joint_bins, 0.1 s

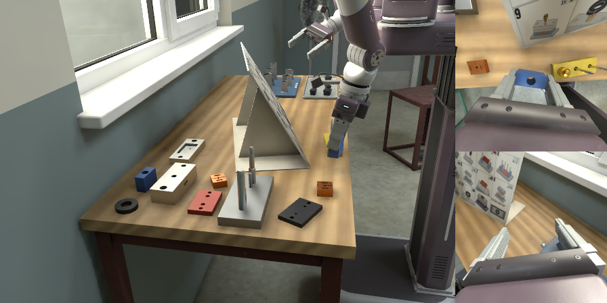R joints 51 35 44 116 -84 -65 143, 348 -223 201, 68 59 -44, 73 -62 30, 94. L joints 59 63 5 144 -21 -38 126, 211 341 77, 23 -5 -97, -22 -98 0, 58. Torso joints 840. Base. Camera 230 1283 471, 25 -88 -41, -97 -25 -6

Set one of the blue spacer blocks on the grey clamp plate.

128 128 128 128 128 128 128 255 124 123 124 123 142 141 116 129 128 128 128 128
